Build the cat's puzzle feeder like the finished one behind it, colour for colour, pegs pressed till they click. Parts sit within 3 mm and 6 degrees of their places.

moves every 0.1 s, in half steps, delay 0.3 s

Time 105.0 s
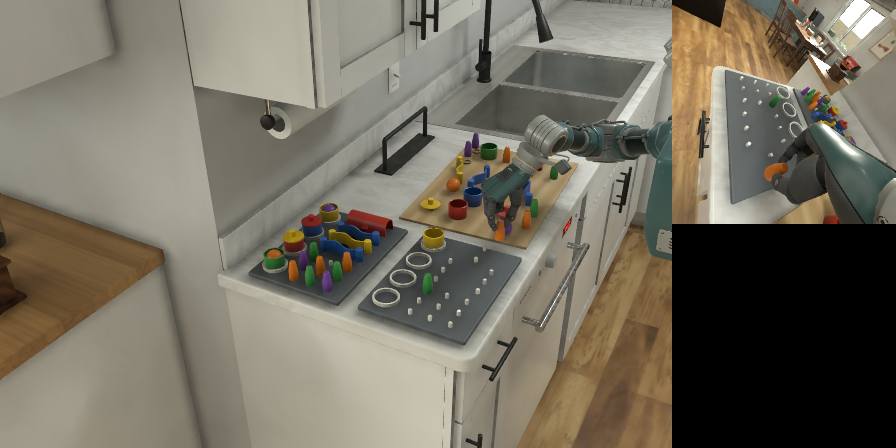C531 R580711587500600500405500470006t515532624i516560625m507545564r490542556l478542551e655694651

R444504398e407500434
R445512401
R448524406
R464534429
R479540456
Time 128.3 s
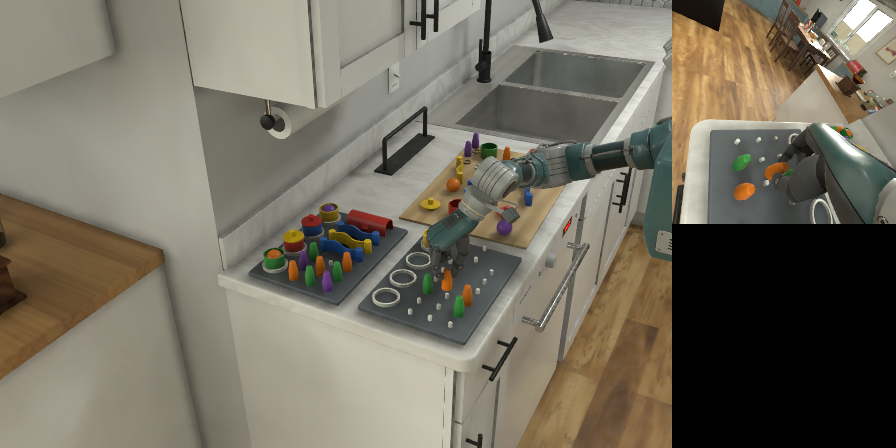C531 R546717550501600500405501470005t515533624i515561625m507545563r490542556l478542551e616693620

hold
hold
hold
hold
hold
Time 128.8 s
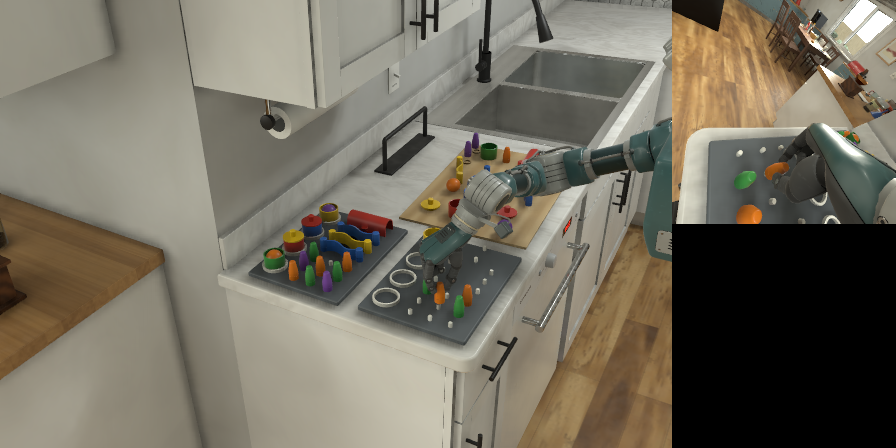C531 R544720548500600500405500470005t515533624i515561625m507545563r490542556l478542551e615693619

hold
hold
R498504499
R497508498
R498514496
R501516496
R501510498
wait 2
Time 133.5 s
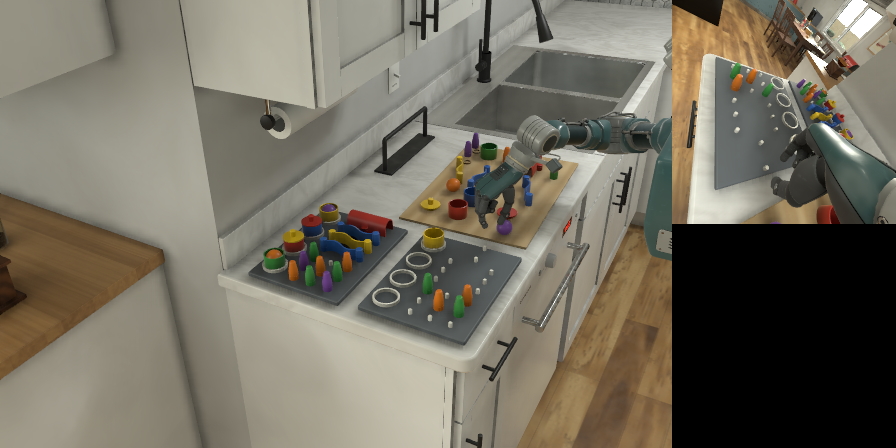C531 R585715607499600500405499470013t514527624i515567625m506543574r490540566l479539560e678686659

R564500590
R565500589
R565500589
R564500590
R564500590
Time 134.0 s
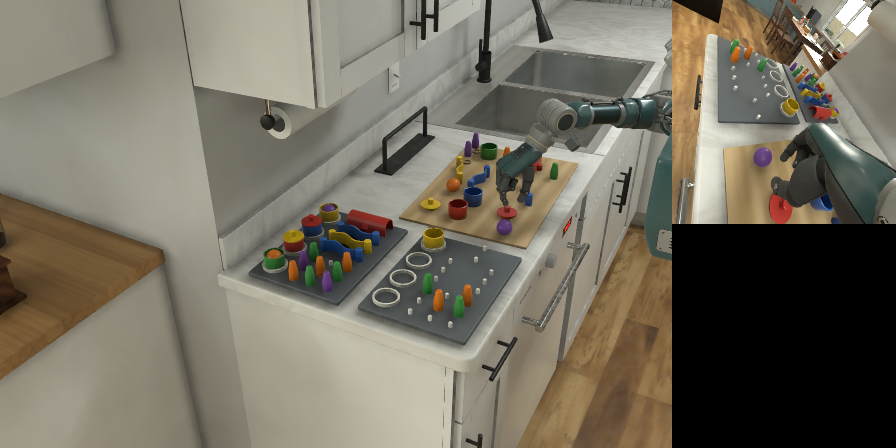C531 R602715632500600500405499470013t514527624i515567625m506543574r490540566l479539560e707672659

R564500590
R564498590
R565498589
R565500589
R564500590
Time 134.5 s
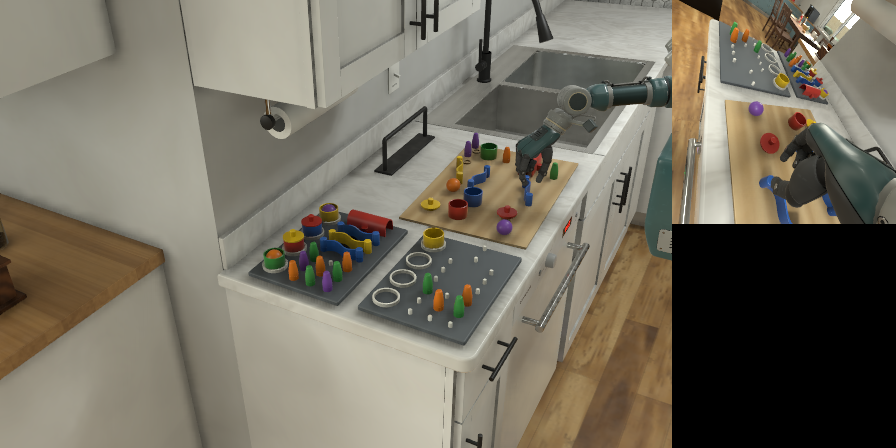C531 R620715657500600499405499470013t514527624i515567625m506543574r490540566l479539560e723657653

R563502588
R561504584
R550508569
R536510549
R518508523
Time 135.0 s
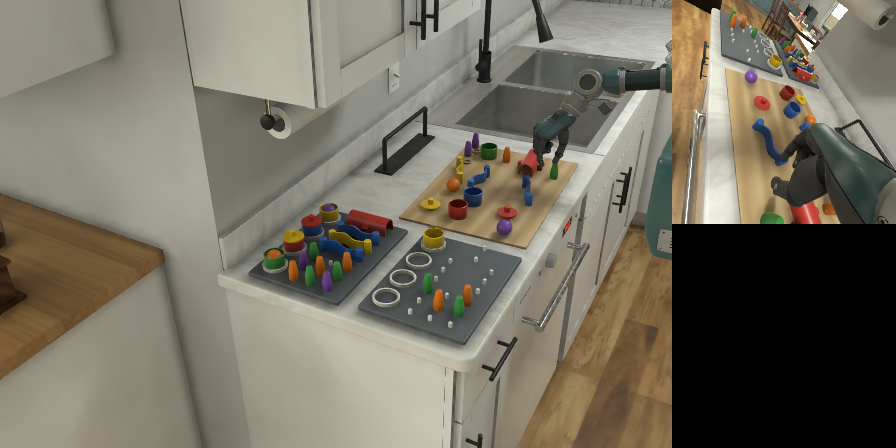C531 R637715682499600499405499470013t514527624i515567625m506543574r490540566l479539560e727651650

hold
R501498496
hold
hold
hold
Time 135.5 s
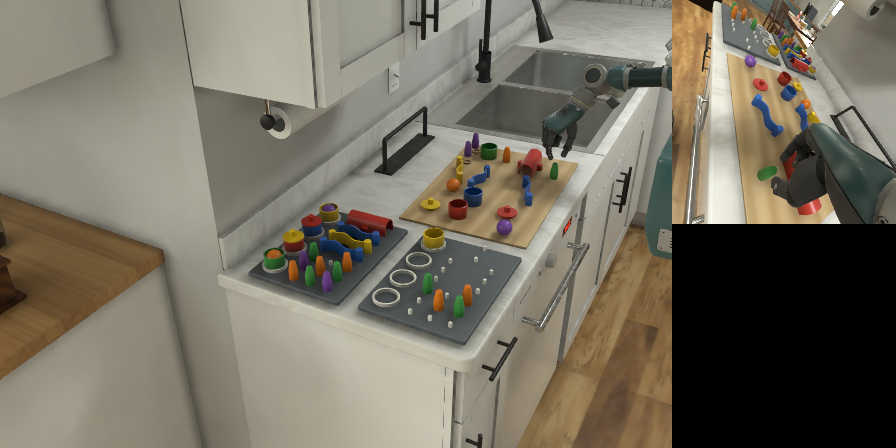C531 R644717691499600499405499470013t514527624i515567625m506543574r490540566l479539560e727652651

hold
hold
R498498496
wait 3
R499520497
R497540498
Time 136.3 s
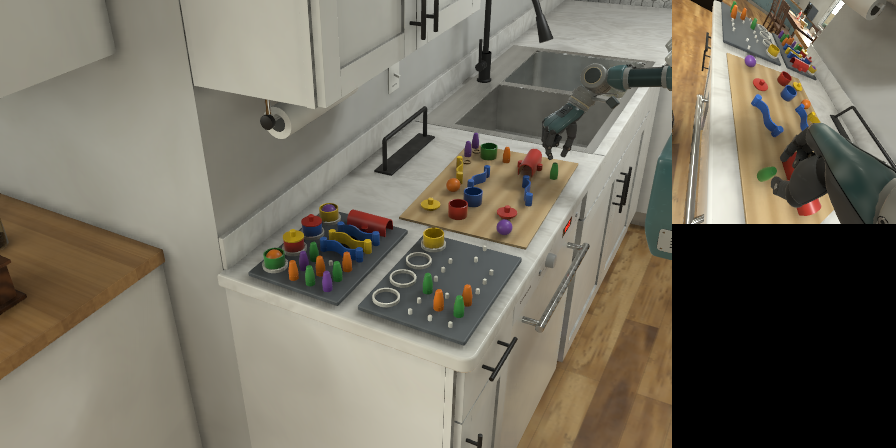C531 R643717691500600500405500470013t514527624i515567625m506543574r490540566l479539560e727652651

R497544498
R498534499
R499518497
hold
hold
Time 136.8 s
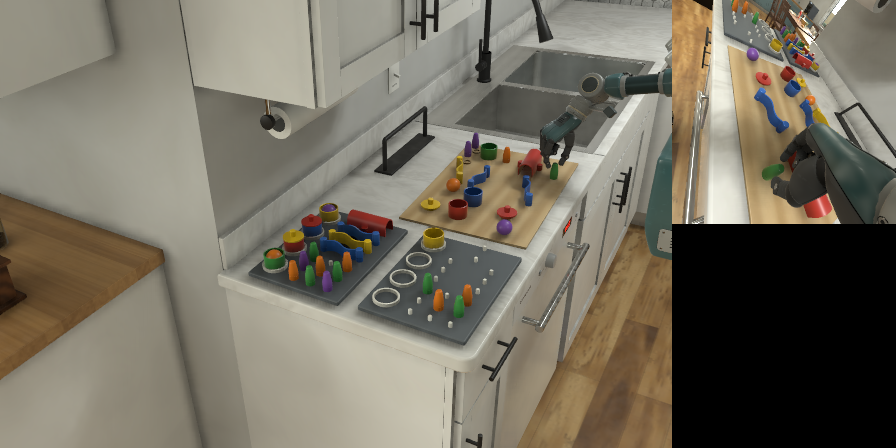C531 R643725691500600499405500470013t514527624i515567625m506543574r490540566l479539560e725655652

R502498497
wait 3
Rt501504500i501496500
hold
Ri500496500
Rt500503500i500496500
Ri500496500
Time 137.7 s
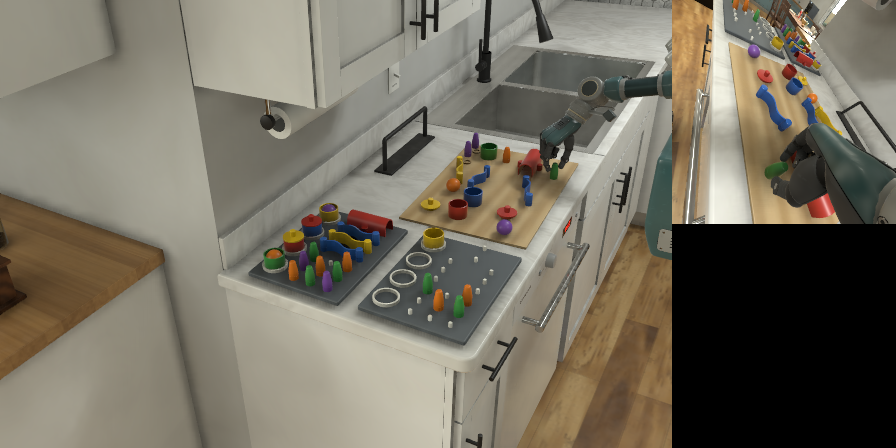C531 R643726691500600500405500470010t515529624i515565625m506543574r490540566l479539560e725655652

Rt500499500i500499500
Rt500503499i500496498m500500499l500500499
Rt501508498i501492497m500500497r500500497l500500497
Rt501511497i501490497l501500497
Ri501492498m500500497r500500497
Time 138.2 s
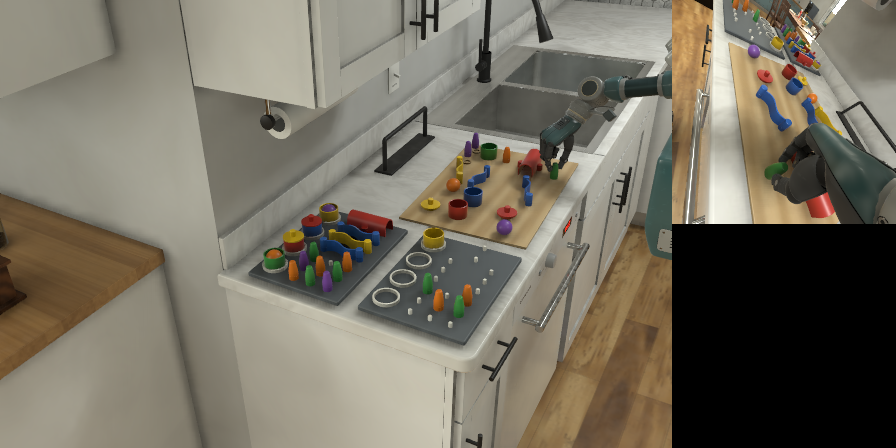C531 R643726691500600500405500470007t515530624i516562626m506543574r490540566l479539560e725655652

R498484496t501511497i501491497m500500497r500500497l501501497
R499460494m500500497
R491434484m500500497r500500497l500500498
R481418465m500500497r500500497l500500498
R464420443e511496495
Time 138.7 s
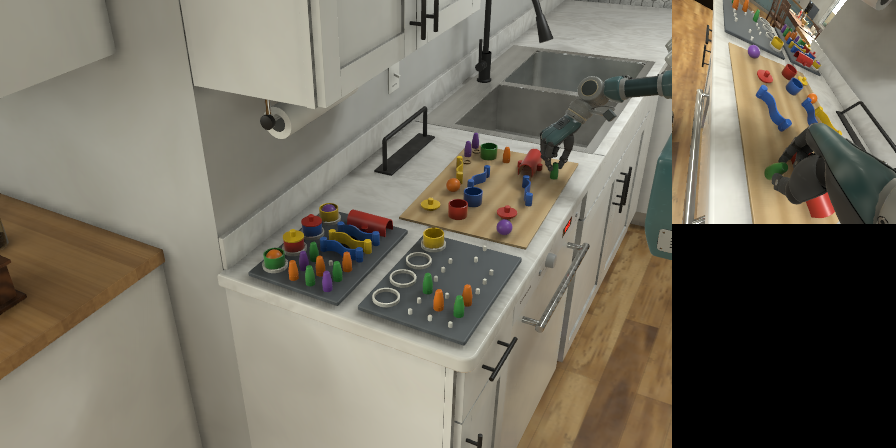C531 R643724691500600500405500470005t515532624i516560625m506543570r491540561l480539555e726654652

R452438425m500500497r499501498l500501498
R441462413
R438482406500500500500
R437490405m500501498r500501499l500501499
R437494405
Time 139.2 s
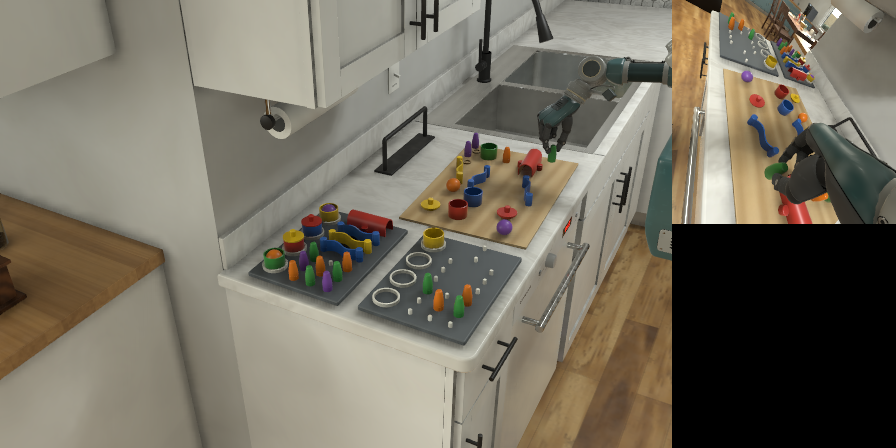C531 R634706679500600500405500470005t515532624i516560625m506544565r490540558l479540552e727652651

R437498405
R438500404r500502499
R438500404
R437498405
R435498404
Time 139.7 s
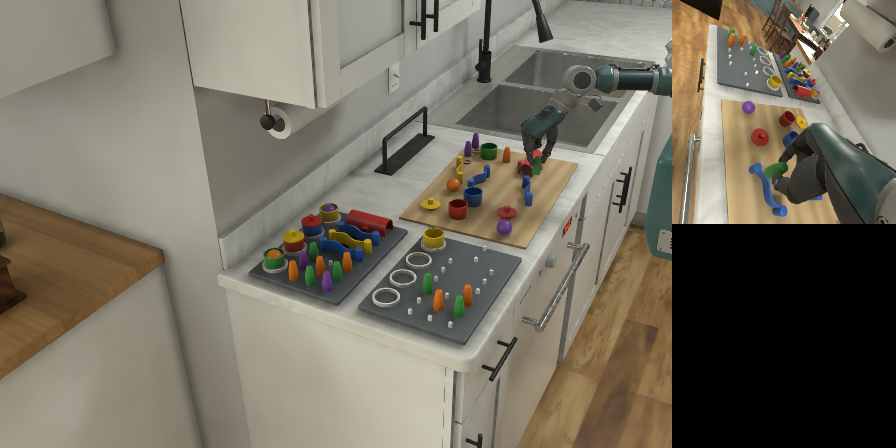C531 R617705654500600500405500470006t515532624i516560625m506545563r490541556l478541551e718661656

R436498402
R438498404
R439498405e398536507
R438500404
R437498405
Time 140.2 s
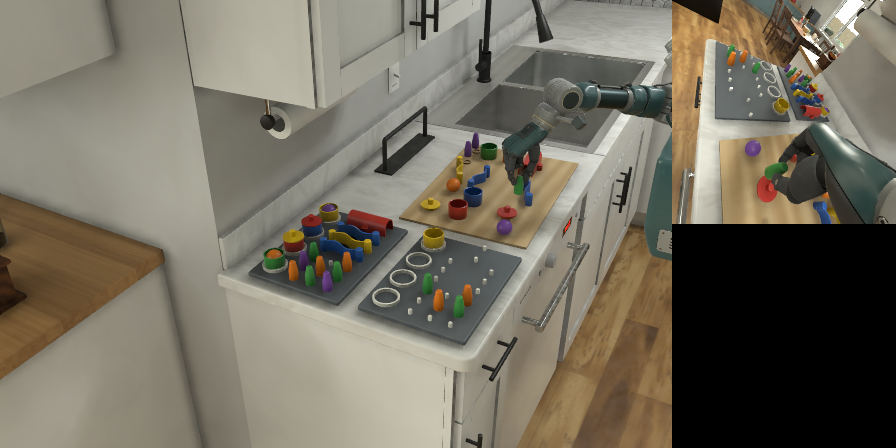C531 R600705629500600500405500470006t515532624i516560625m506545563r490543556l478541551e695676661

R437498405
R439500405
R439500405
R439498405
R437498405
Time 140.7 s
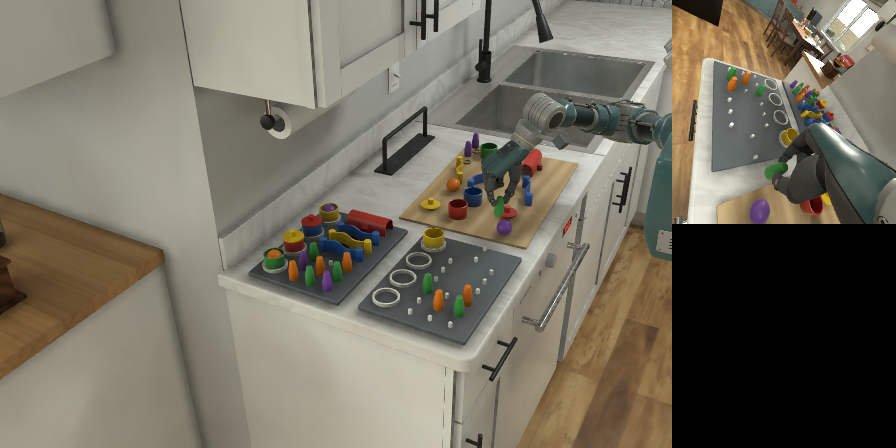C531 R582705604500600500405500470006t515532624i516560625m506545563r490543556l478541551e664684658

R437498405
R438500404499500502500
R439500405
R439500405
R438498406
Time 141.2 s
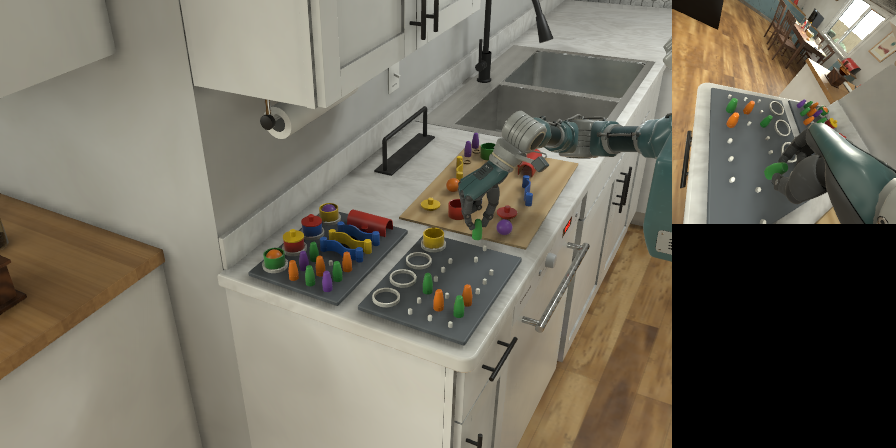C531 R565705579500600500405500470006t515532624i516560625m506545563r490543556l478541551e635686644

R438504406e429486427
R439512405
R442526411
R449546419e461496434
R462558439e474486460
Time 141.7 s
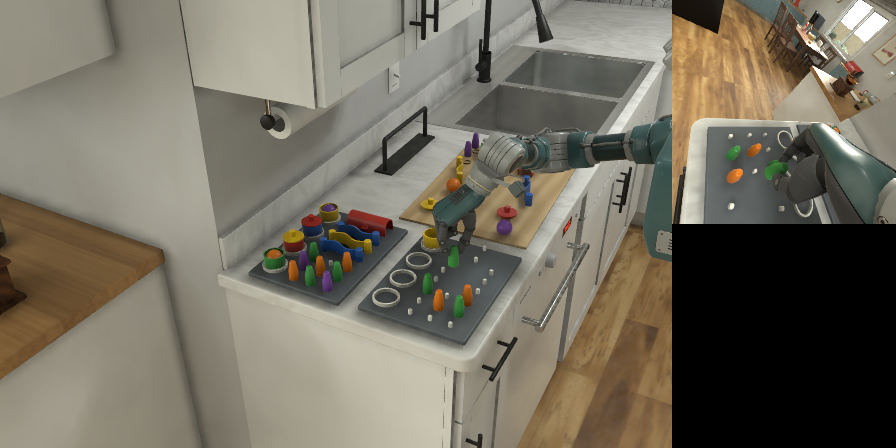C531 R548705555500600500405500470006t515532624i516560625m506545563r490543556l478541551e614684624

R477558467e487486484
R492544490e495492497
R501522498e501498503
hold
R503500499500500500500
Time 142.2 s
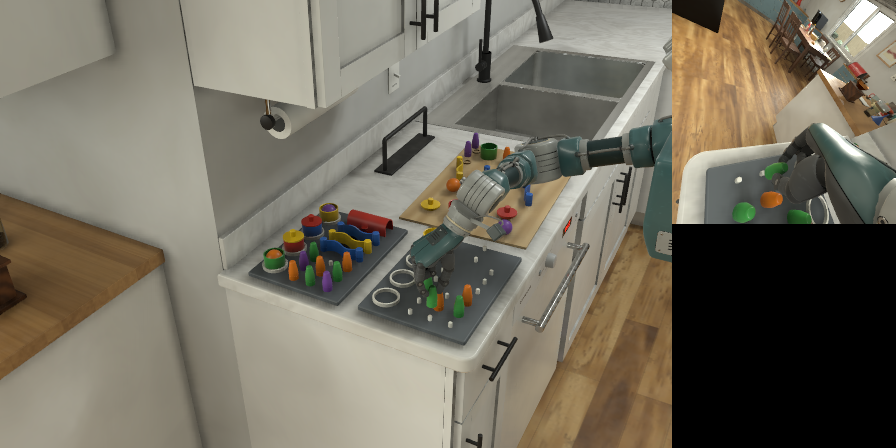C531 R537718539500600501405500470006t515532624i516560625m506545563r490543556l478541551e608682614

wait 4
R503500499
hold
R503500499
hold
hold
R501504498e499494502
R499508497e497490501
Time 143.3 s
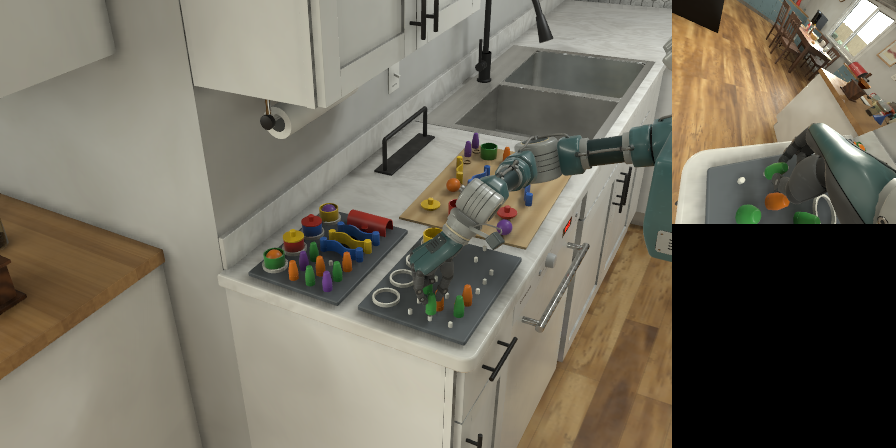C531 R538720539500600500405500470006t515532624i516560625m506545563r490543556l478541551e608682614

R499512497e498488503
R499514497t502511497i501492498e498490503
R501510498
R503504499
hold
Ri502490497
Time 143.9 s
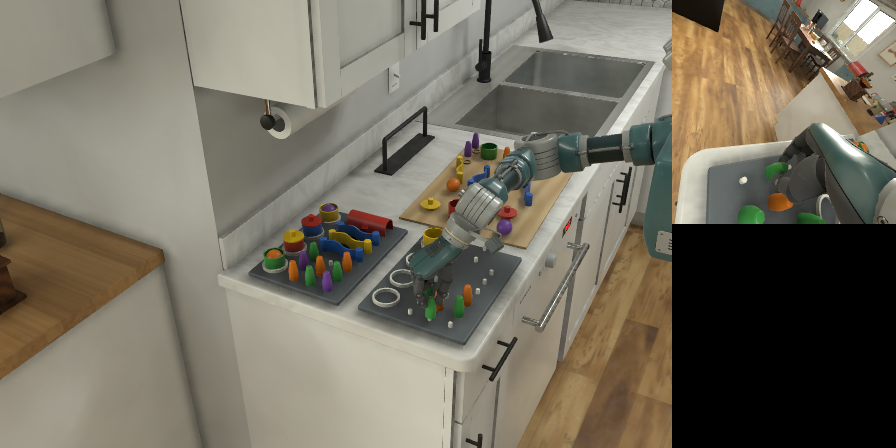C531 R537722539500600500405500470006t515532624i515561625m506545563r490543556l478541551e607679615

R501502498
hold
hold
R501512498t501511497i501489497
R501522498t502512496i502487496
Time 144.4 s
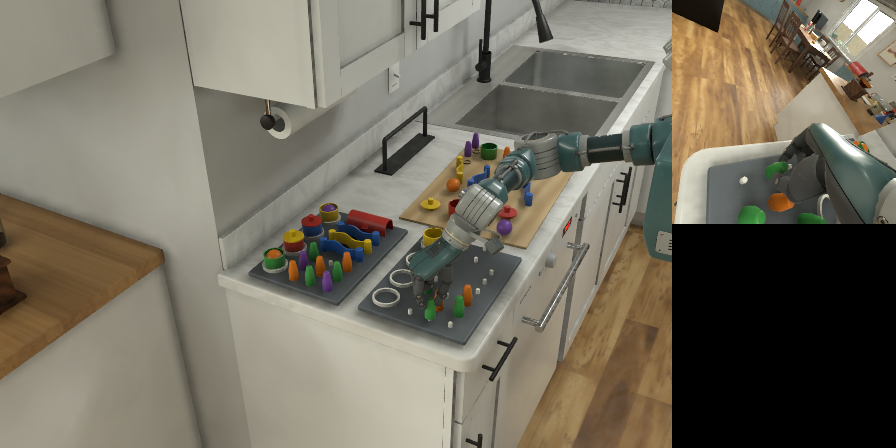C531 R537723539500600500405500470005t516533624i516561625m506545563r490543556l478541551e607679615

R503528499
R503530499
Ri501487496
Rt501512497i501486496
R501512498
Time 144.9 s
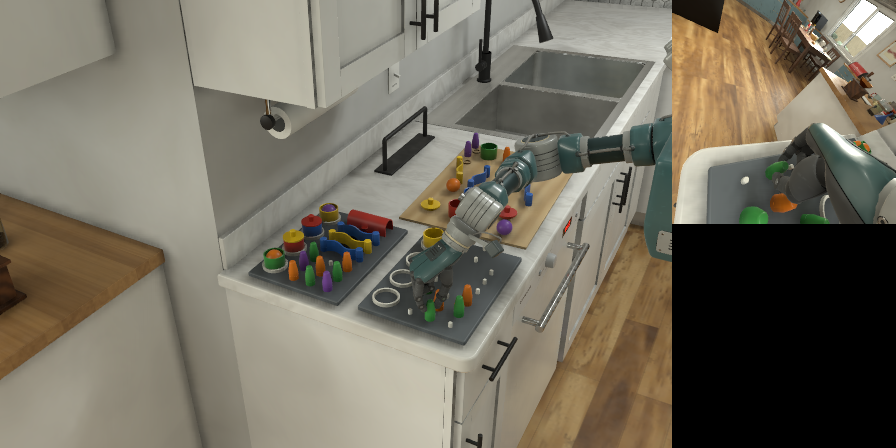C531 R537725539499600500405499470005t515533623i516561625m506545563r490543556l478541551e608681615

R501506498
R503504499
hold
hold
Rt501509498i502490497
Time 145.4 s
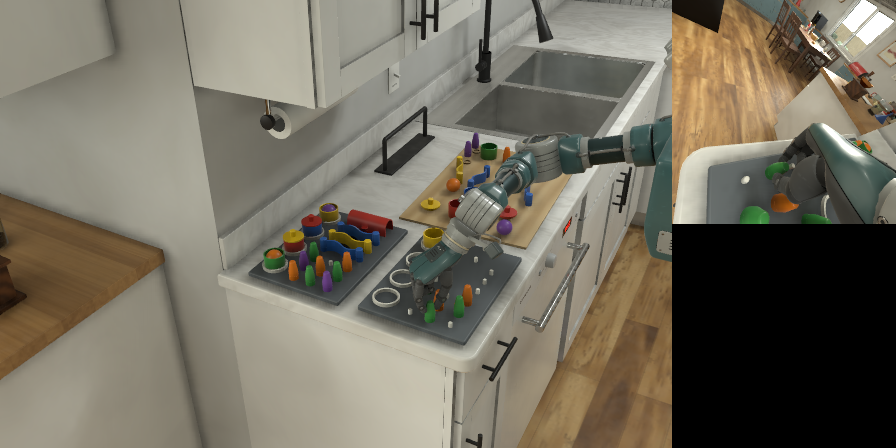C531 R537725539499600500405499470005t515532624i515561625m506545563r490543556l478541551e608681615

R501504498t500503499i500496499
Rt500499500i500501500
R503502499t500499500i500501500
Rt500498500i500502500
R503494499t500498500i500502500e497490501
R505474503t500494500i499506500m500500502r500499501l500499501e496470509
R513454514t501489500i500511499r500499502l501498503e501462523
R530448540t501489500i500511499m500499507r500498506l500498505
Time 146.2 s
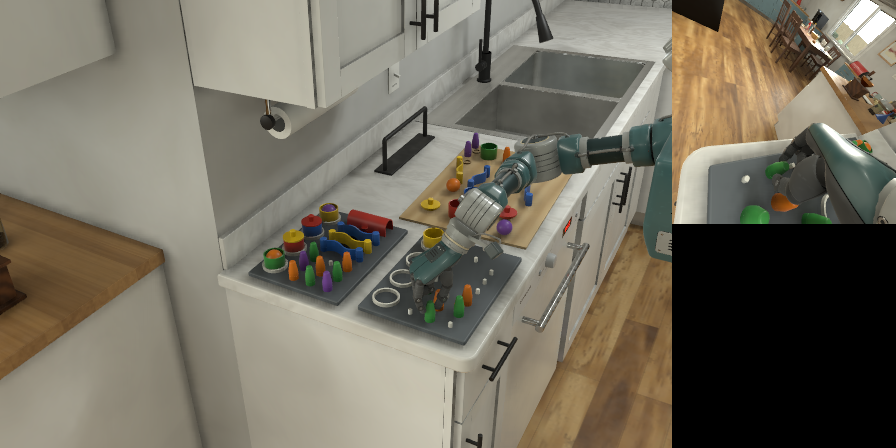C531 R538725539500600500405500470009t514530624i515564626m506545563r490543556l478541551e608680615

R548454567i500507500m500500506r500499504
R558468584t500496500m500500506r500497504l500500502
R562484589m500500505r500498503l501500502
R562494589r500499503e571492583
R562498589l500500502
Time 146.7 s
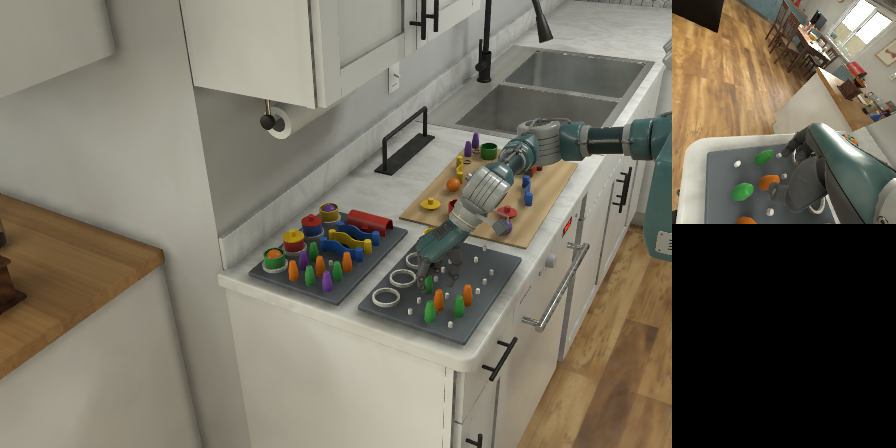C531 R545714549499600500405499470027t515518624i515577625m506544570r490541561l478539556e615674629

R562500589r500501501l500500502
R561500588r500501501
R562500586r500501501
R561500588
R561500588e606488547
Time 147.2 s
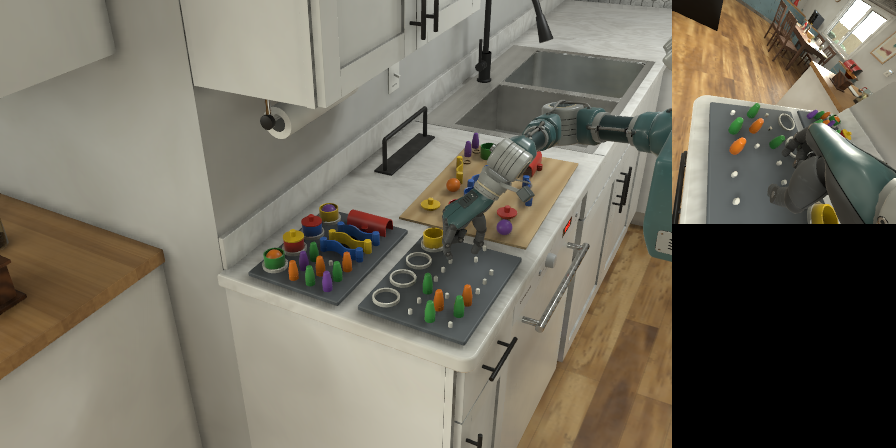C531 R561713574499600500405499470029t515517624i515577626m506544574r490539565l478539559e637673650

R561500588e611484540
R562502586e614482532
R562502586
R561504588
R557510583
